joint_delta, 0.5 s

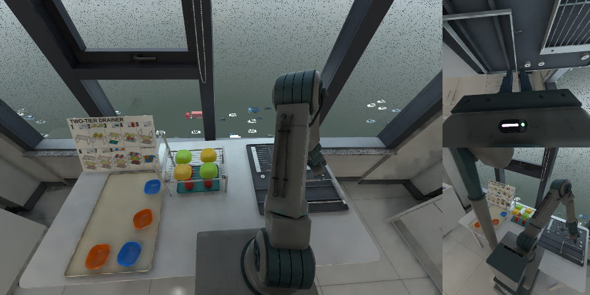R joints 7 45 -32 120 -61 7 122, 421 -353 95, 1 -53 -85, 100 1 0, 15. Torso joints 531. Base. Camera 2 145 790, 66 -4 -75, -6 -100 0

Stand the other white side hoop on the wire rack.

R499515499491508506504500 B500500500
